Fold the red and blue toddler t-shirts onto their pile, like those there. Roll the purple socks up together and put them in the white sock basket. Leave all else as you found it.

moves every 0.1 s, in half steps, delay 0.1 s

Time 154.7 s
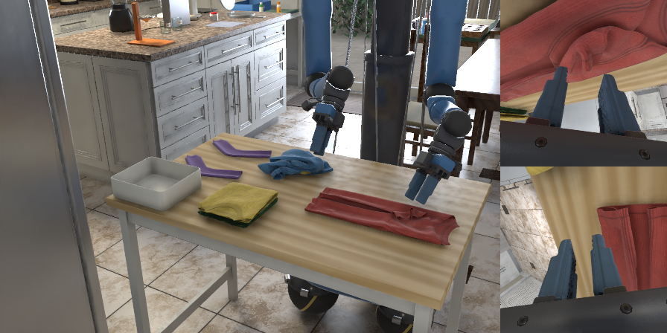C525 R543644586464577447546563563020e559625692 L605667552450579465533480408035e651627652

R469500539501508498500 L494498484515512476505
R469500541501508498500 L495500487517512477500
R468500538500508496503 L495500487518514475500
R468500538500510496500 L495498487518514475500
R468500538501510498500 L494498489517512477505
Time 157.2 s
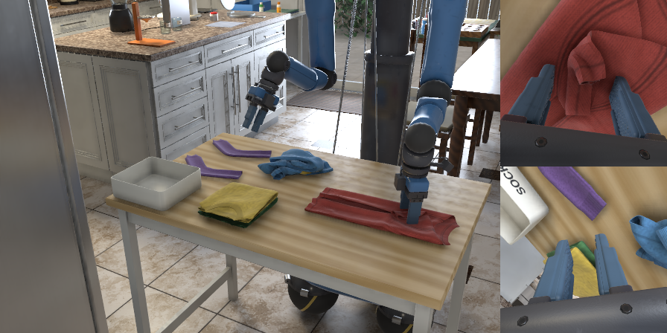C525 R496646643458584466576553537026e567626721 L602678552500599511499511401060e634616618

R468500536502508496500 L501500538
R470500537502510496500 L500500535
R470500537501510498500 L501500533
R471500535501508498500 L501500531
R471500535501508498500 L502498529
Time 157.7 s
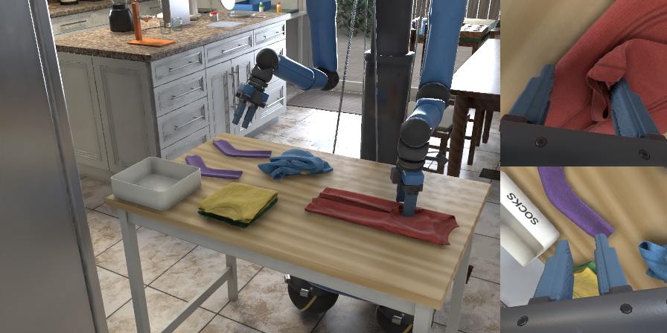C525 R487646654458586470581551531026e569626719 L602678563500599511499511401060e638621628

R470500537501508498503 L501498531
R471500535499508497500 L500498529
R471500535501508498500 L499498526
R471500535501508498500 L499500522
R471500535502508496500 L500498515500500500497
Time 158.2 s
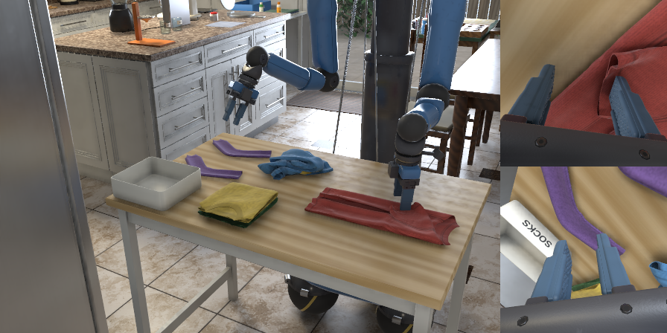C525 R480646663457586473583549525029e569626716 L602677570500599511499511401060e639623633

R469500534502508496500 L498494510496496500500
R469500534501508498500 L497490507494492499500
R470500537501508498500 L498484505491490500493
R470500537501510498500 L498478504491488500490
R471500535501508498500 L498474504492488499500
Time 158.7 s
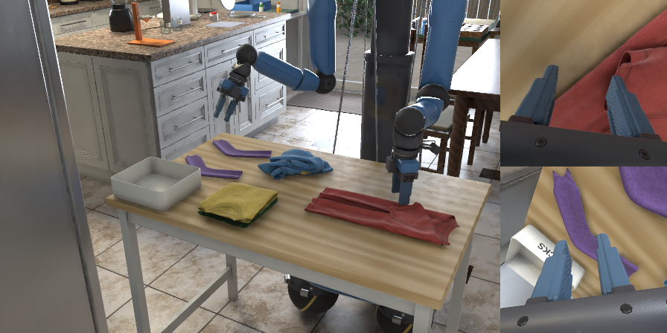C525 R471646673458588477587546519029e565626712 L602675572500600505505505400050e641624638

R475500532501508498500 L499472502492490499500
R484500521 L499484502
R495500506501502498500
R500500500 L500500500500500500500
R500500500500500500500
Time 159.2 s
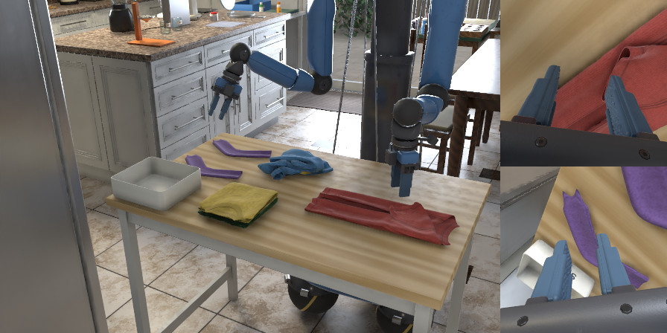C525 R467646678458589479588545515029e562627710 L601670572500600501511501401050e642624640

L502500496500498500496
L512502479500486500500
L522506461500472500492
L525506454500468500500
L527506453500466500497
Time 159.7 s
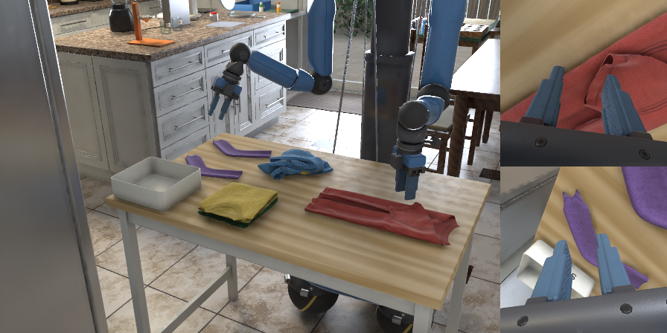C525 R467647679458588479588545515029e562627710 L605671567500600501525501403042e641624637

L527508453498466499500
L526506452498466499496
L525506454500468500500
L525506454500468500496
L526506452500466500500
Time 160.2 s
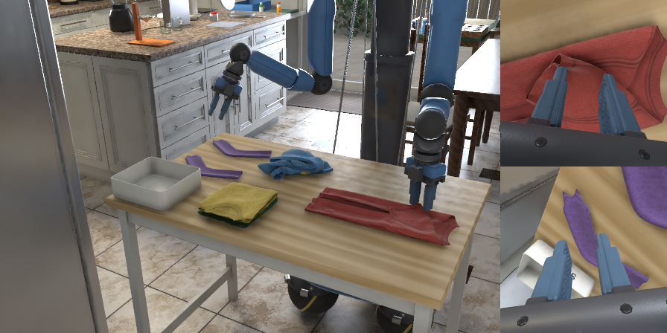C525 R467647679458588479588545515029e562627710 L612673554500600501554501416031e641621629

L527506453498466499497
L527506453498466499500
L525506454500468500496
L525506454500468500500
L524506456500468500500
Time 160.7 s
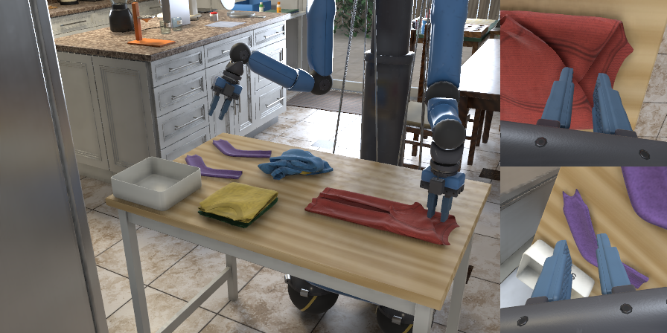C525 R467647679458588479588545515029e562627710 L619675541500600501578501437024e641617618

L516504474500480500500
L506500492
hold
hold
hold
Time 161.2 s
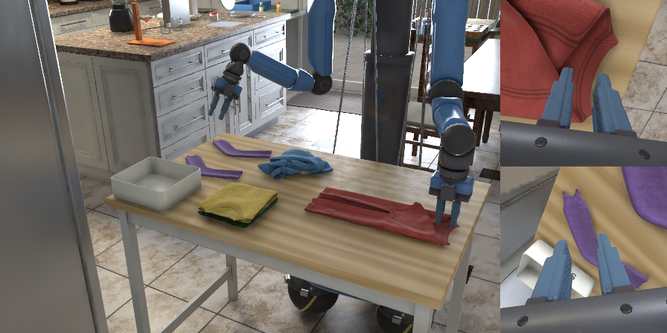C525 R467647679458588479588545515029e562627710 L622676536500600501585500447024e641614613

hold
L496506500502500505500
L493512501504500511500
L493514501506500511500
L495516502507500510500
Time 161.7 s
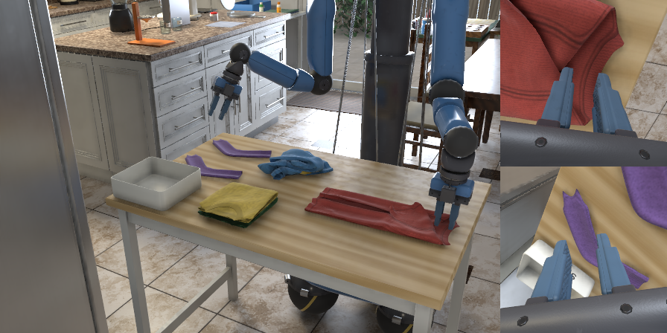C525 R467647678458588479588545515029e562627710 L620678536495600503585506447024e641614612

L497516501506500507500
L500516500
L500510500
hold
hold
L500502500500500500495
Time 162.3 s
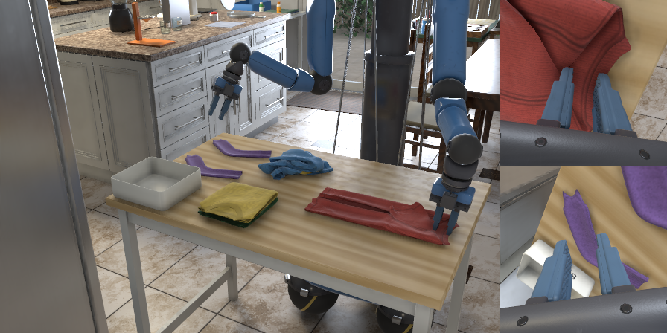C525 R467647679458588479588545515029e562627710 L620681536491599506584511447024e642613610

hold
hold
hold
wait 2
L499502502500500500496
L499502502498500499500
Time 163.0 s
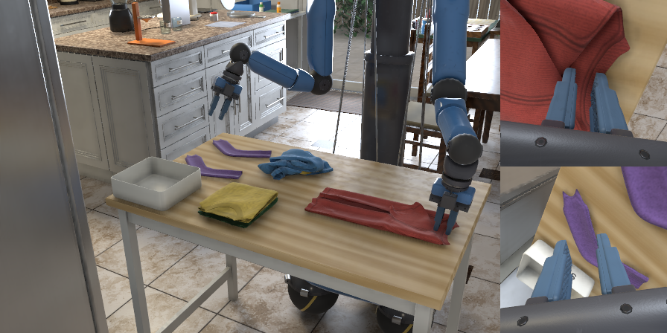C525 R467647679458588479588545515029e562627710 L620681536491599506584511447019e642613610

L498502504499500497496
L497502503499500497500
L497500503497500497497
L497500501497500497500
L497500501499500497497
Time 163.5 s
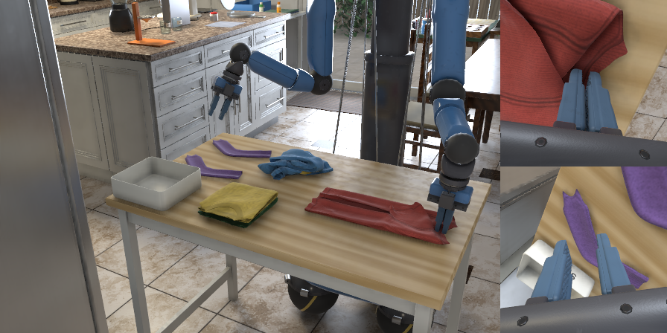C525 R467647679458588479588545515029e562627710 L619681537493600504584508447007e641614611

L497500503499500497500
L497500503497500497500
L497500503497500497500
L497500501497500497500
L497500501
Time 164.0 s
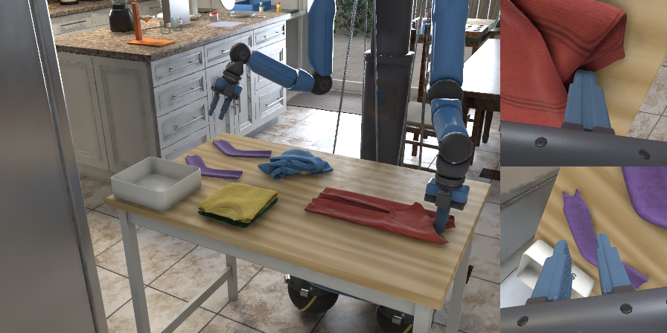C525 R467647679458588479588545515029e562627710 L618681537497600502585504447000e640614613

L497500501499500497500
L499500502
hold
hold
hold
L506500496
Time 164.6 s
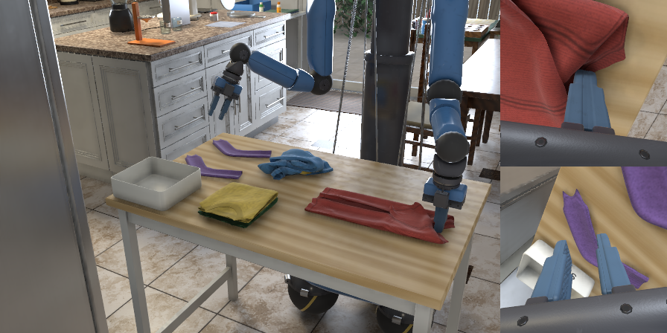C525 R467647679458588479588545515029e562627710 L618681537498600501585502447000e640614613

L511500494
L512500492
L513500490
L515500491
L514498493
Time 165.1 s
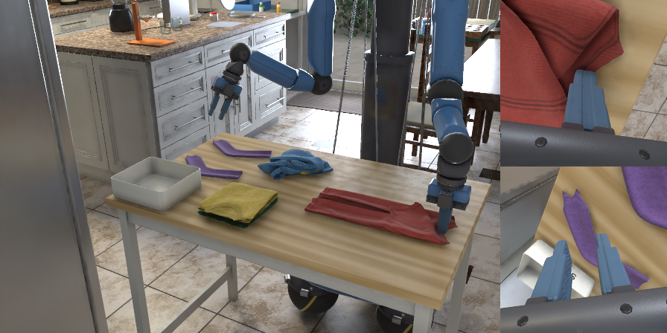C525 R467647679458588479588545515029e562627710 L621681535498600501585502447000e641614612

L508492497
L503486499501500503509
L497488501503500503500
L497494501501500503517
L497496503
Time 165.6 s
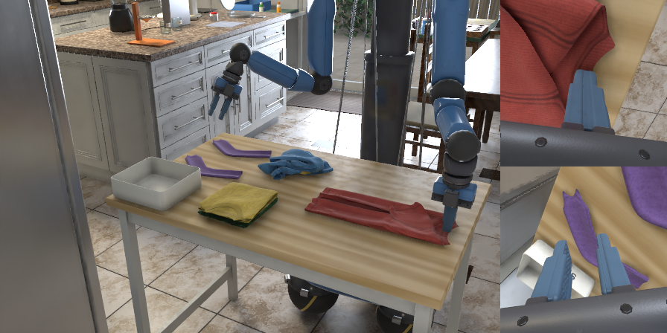C525 R467647679458588479588545515029e562627710 L622679535497600502585504447000e642613611

L497496503502500501517
L495498502
L497498503
L499498502499500502500
hold
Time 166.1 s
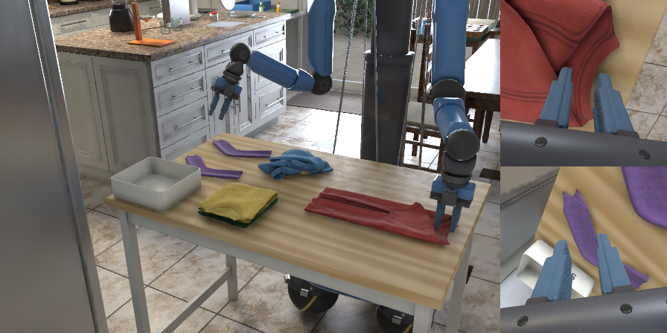C525 R467647679458588479588545515029e562627710 L621679535496600503585505447026e641613611

hold
hold
L497504501501500498500
L497508503499500497500
L497508501
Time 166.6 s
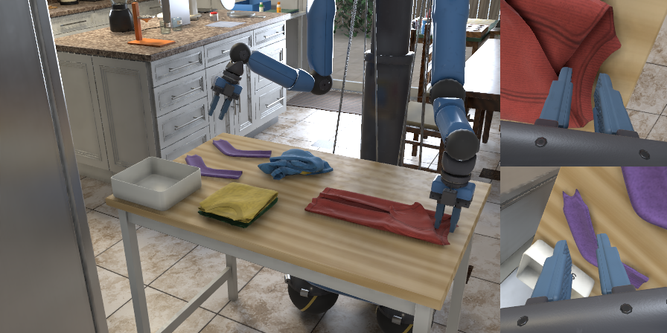C525 R467647679458588479588545515029e562627710 L621679535496600503585505447026e642614611

L497508501499500497500
L496510500497500497500
L495510502
hold
hold
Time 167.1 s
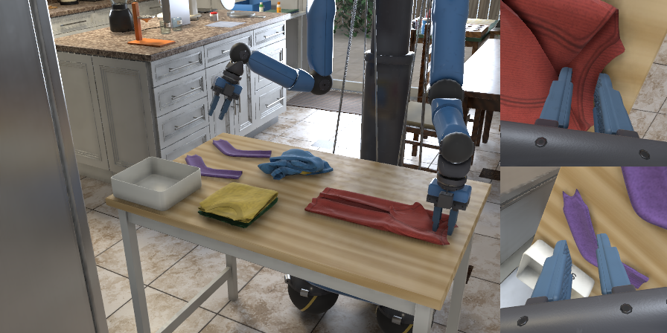C525 R467647679458588479588545515029e562627710 L620681536498600501585502447026e641614612

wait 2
L500504500501500498495
hold
L501502503500500500500
hold
L502504501
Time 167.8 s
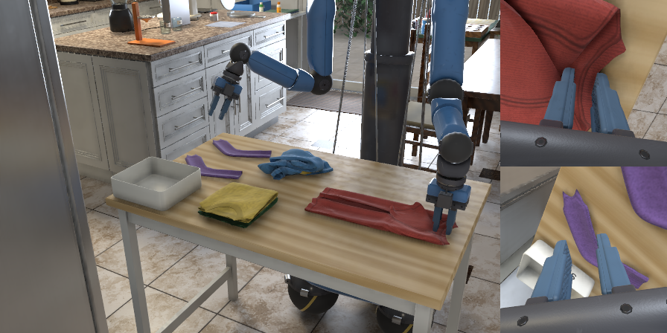C525 R467647679458588479588545515029e562627710 L620681536498600501585502447021e641614612

hold
L500502500500500500496
L499504502
L497504501500500500496
L497502503
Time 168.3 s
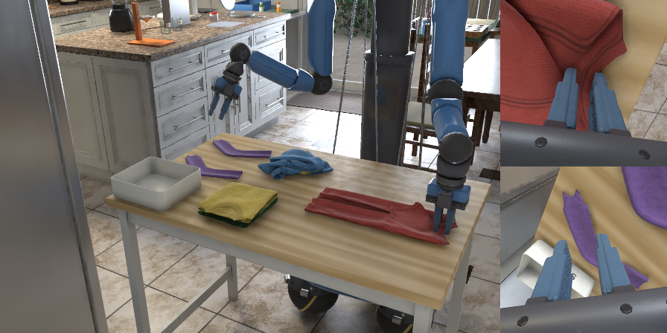C525 R467647679458588479588545515029e562627710 L619681536498600501585502447013e641614612

hold
L499504502
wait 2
L499504502501500498496
hold
L499504502500500500500
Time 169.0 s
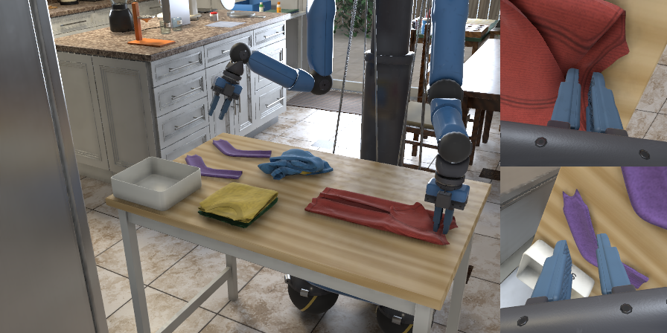C525 R467647679458588479588545515029e562627710 L619681536498600501585502447013e640614612

hold
hold
hold
L502504501500500500497
hold
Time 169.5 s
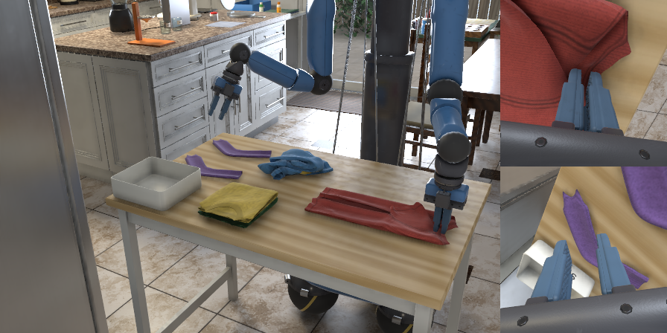C525 R467647679458588479588545515029e562627710 L619681536498600501585502447008e640614613

L499504502
hold
hold
hold
hold
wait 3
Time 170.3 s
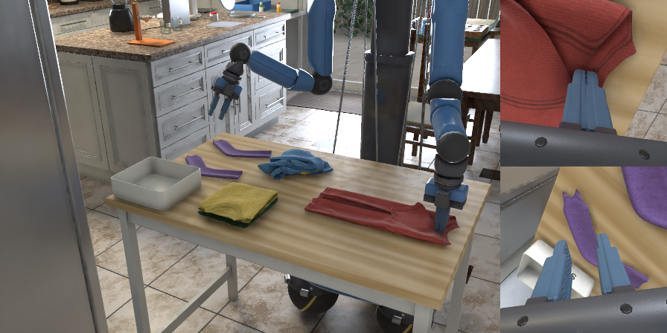C525 R467647679458588479588545515029e562627710 L618681537498600501585502447000e640614613

L498496504499500497500
L496488505498500495500
L494484504496500494500
L494482504496500494500
L496482505496500494500
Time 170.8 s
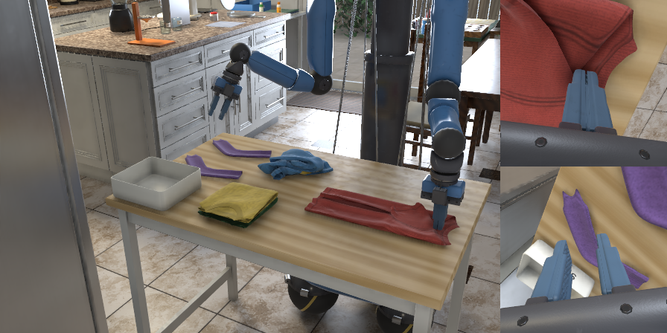C525 R467647678458588479588545515029e562627710 L617678537502600498585497447000e639615615

L493482506496500494500
L491482505496500494500
L493482506498500495500
L492482508498500495500
L490482507497500497500
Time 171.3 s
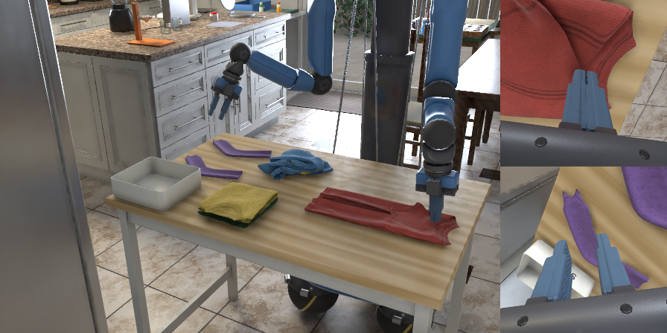C525 R467647679458588479588545515029e562627710 L616674539507600496585492447000e638616617

L494488504499500497500
hold
L500500500
hold
L494500504500500500507
L466494522501500503500
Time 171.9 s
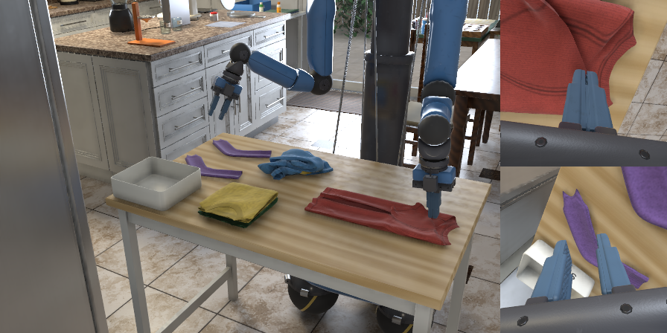C525 R467647678458588479588545515029e562627710 L615672540509599495584490447000e637616617

L436488541502500505509
L425488550504500506500
L423492549504500506506
L426494548504500506500
L427496546504500506505
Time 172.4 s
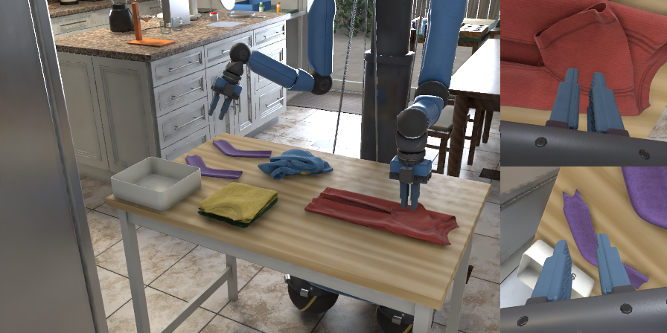C525 R467647679458588479588545515029e562627710 L599670550505600497585494447015e633617622

L429496545504500506500
L432498544504500506500
L432500544
L435502543501500503503
L436504541
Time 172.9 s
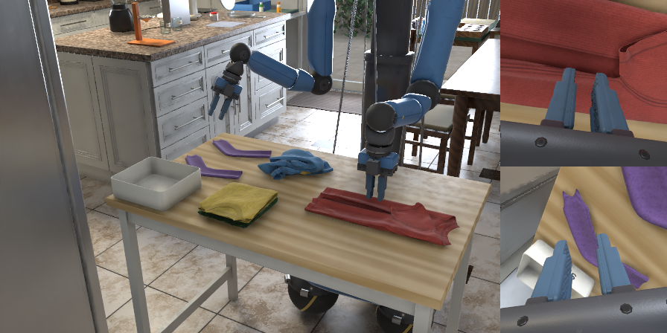C525 R467647678458588479588545515029e562627710 L580669562500600500585499447020e628617626

L436506540
L437510538
L439512539500500500503
L441514539
L442516537
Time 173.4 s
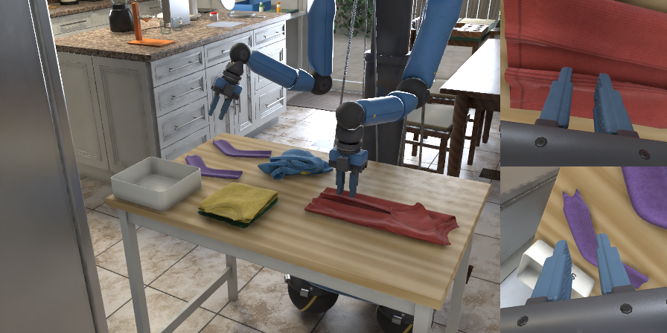C525 R467647679458588479588545515029e562627710 L562672573500600500585500447026e620616628

L444518536
L450518533
L470512519
L490504507502500501503
hold
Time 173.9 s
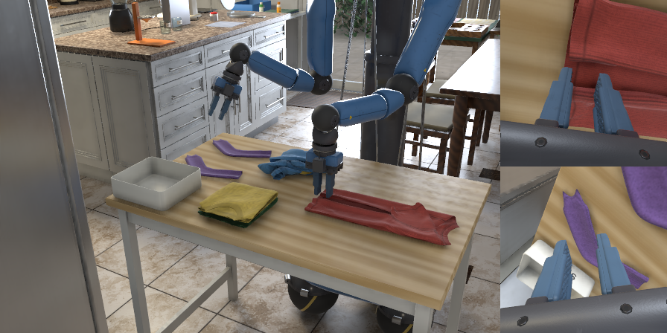C525 R467647679458588479588545515029e562627710 L549676582500600500585500447026e613613629

hold
hold
hold
hold
L504506502
L505514502
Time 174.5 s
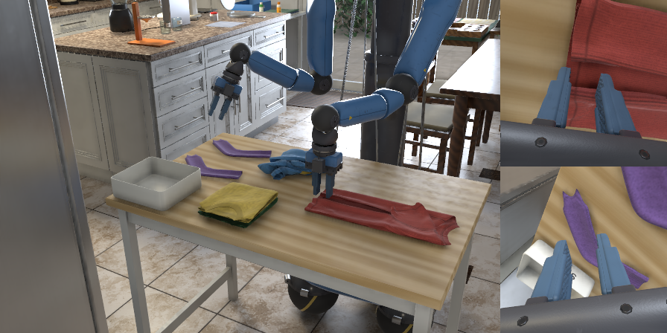C525 R467647679458588479588545515029e562627710 L549676582500600500585500447029e613613629

L505518502
L504518502
L502518501
L500516500
L500508500
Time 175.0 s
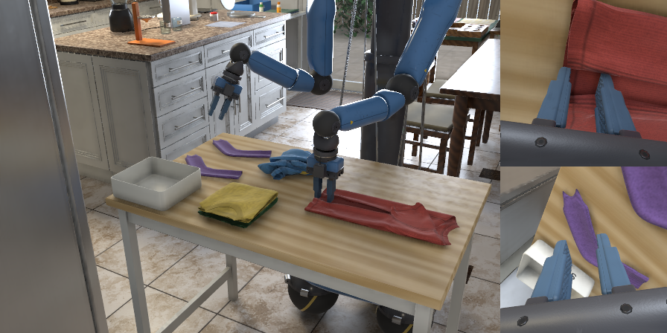C525 R467647679458588479588545515029e562627710 L550681582500600500585500447029e614613629

hold
hold
hold
L502506501500500500495
hold
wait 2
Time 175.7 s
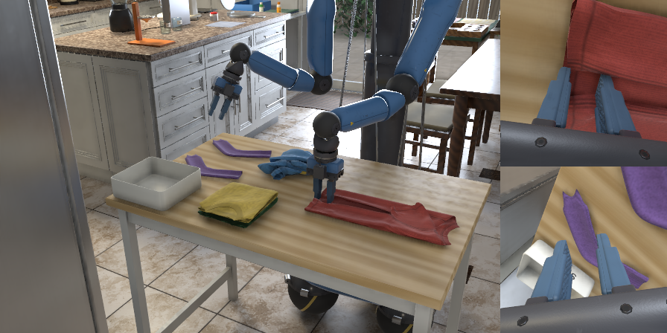C525 R467647679458588479588545515029e562627710 L550681582500600500585501447029e614613629

hold
hold
L502506501498500499496
L503506499
L505506498500500500495
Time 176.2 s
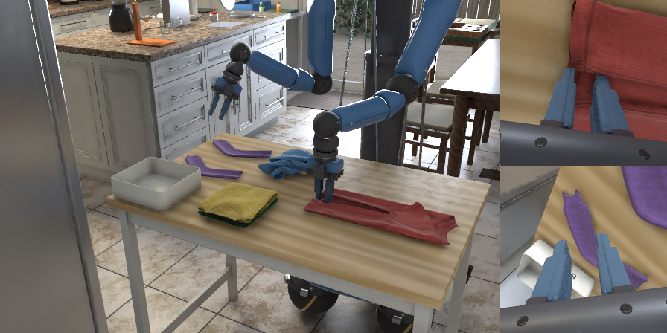C525 R467647679458588479588545515029e562627710 L550681582500600500585500447021e614613629

hold
L505506498501500498496
L507506499
L507506499500500500496
L505506498
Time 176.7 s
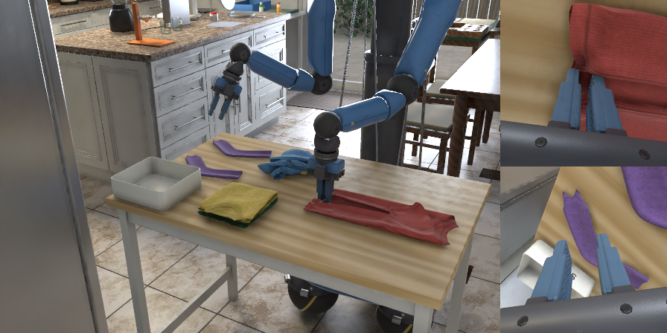C525 R467647679458588479588545515029e562627710 L550681582500600500585501447008e614613629

L505506498498500499497
L507506499
L507506499501500498500
hold
L505506498
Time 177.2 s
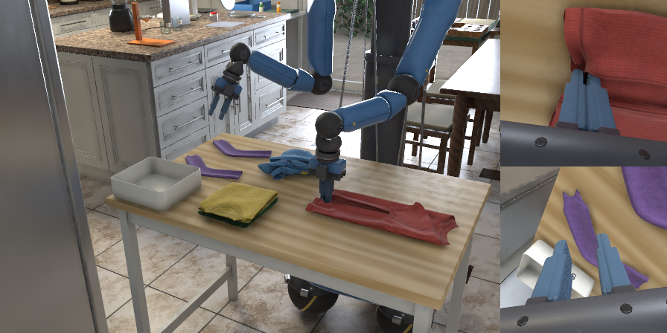C525 R467647679458588479588545515029e562627710 L551681581500600500585500447004e615614629

L507506499500500500490
L507506499
hold
hold
hold
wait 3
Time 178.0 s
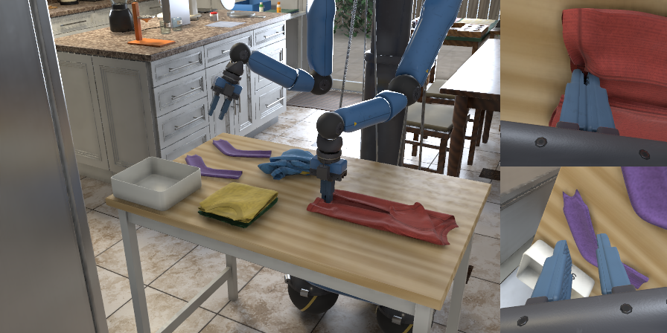C525 R467647679458588479588545515029e562627710 L552681581499600500585501447003e615614629

hold
L508488497503500503500
L514472493505500509500
L516462489508500512500
L517462490509500510500
L519462487507500510500
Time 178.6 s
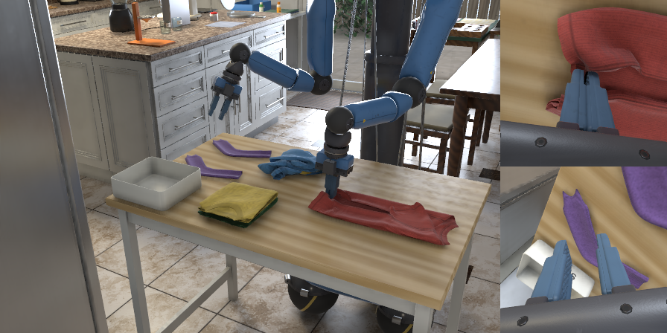C525 R467647678458588479588545515029e562627710 L555674579492600505584510447003e620616629

L522462486507500510500
L527464484507502510500
L530468483507500510500
L530470481506500511500
L531474479506500511500
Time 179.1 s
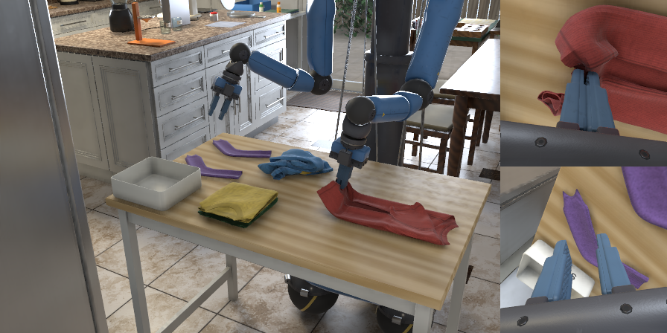C525 R467647679458588479588545515029e562627710 L562665574482598511583521448003e625617627

L532478477507500510500
L534480478507500510500
L534480478507500510500
L533484480509500510500
L534484478508500512500
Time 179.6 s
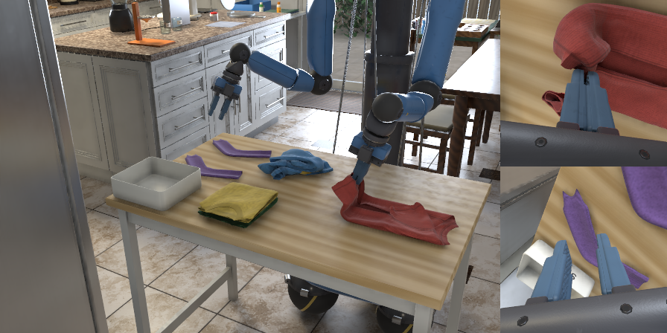C525 R467647679458588479588545515029e562627710 L570659569474595517581531450003e629618625

L537486477506500511500
L537490475507500510500
L535492476507500510500
L522496486
hold
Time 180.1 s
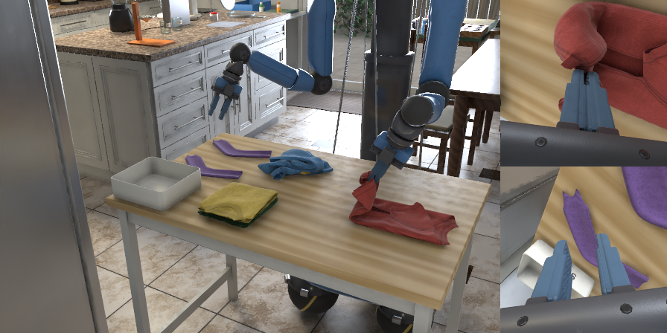C525 R467647678458588479588545515029e562627710 L580657562464591522577542452003e634617621

hold
L500498500
hold
hold
L500500500
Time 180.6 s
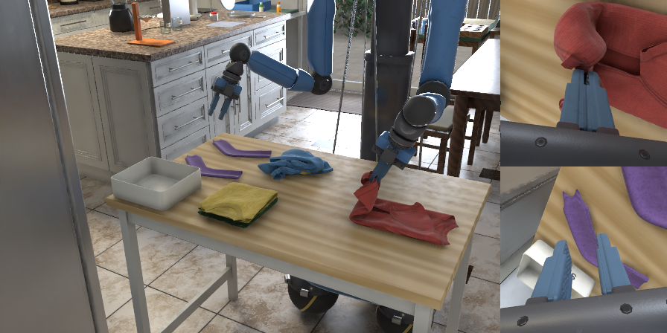C525 R467647679458588479588545515029e562627710 L580656562464591522577542452003e635617620

hold
hold
hold
L513500490502500510500
L528500482503500517500
L533500480503502519500
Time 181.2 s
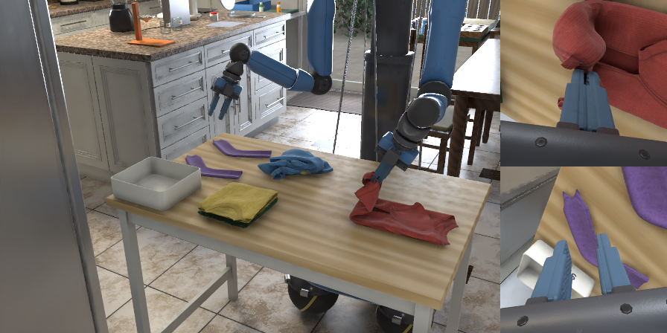C525 R467647679458588479588545515029e562627710 L582657561460589523575546452003e636617620

L533500480503502519500
L533500480503500517500
L532500477503500517500
L532500477503502519500
L534502478503502519500
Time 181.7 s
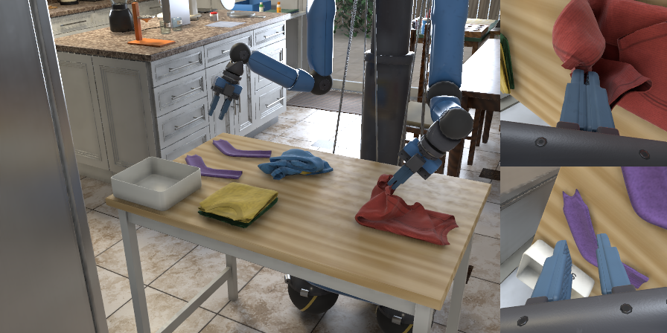C525 R467647679458588479588545515029e562627710 L591657555446580526565559453003e641617617

L538506478500502520500
L539510476496502520500
L540516474496502520500
L539522476496502520500
L538526478494502519500
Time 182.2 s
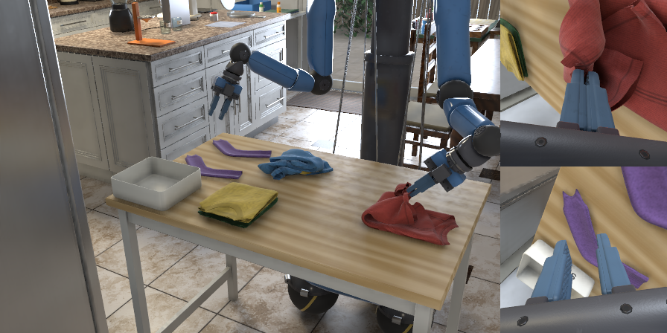C525 R467647679458588479588545515029e562627710 L602660548432569527552570451003e648615613

L536526479494504519500
L532524482493504516500
L528524482492502514500
L524524485490502513500
L524524486490502513500
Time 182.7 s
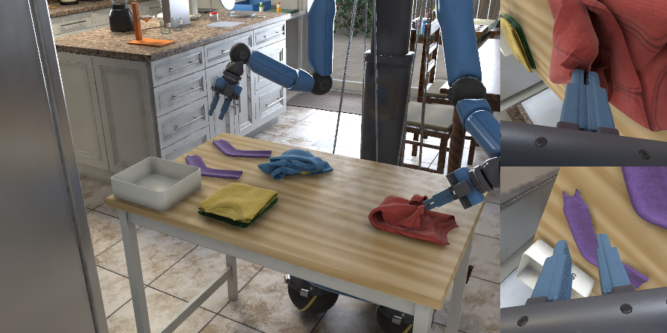C525 R467647678458588479588545515029e562627710 L611667543423558524539574445003e653611606

L521526487490502513500
L518524488491502511500
L512514492
L503506497497500501500
hold
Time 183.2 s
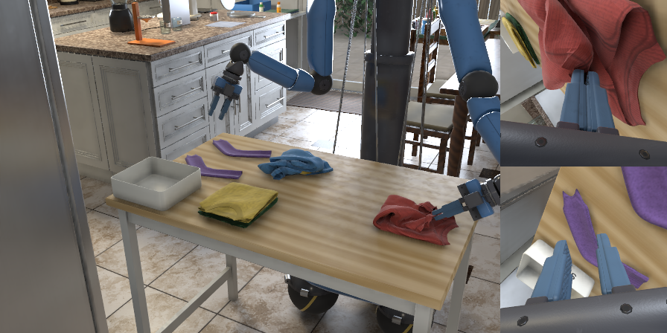C525 R467647678458588479588545515029e562627710 L615673540418553521531573439003e657604598

L499498502
hold
hold
hold
hold
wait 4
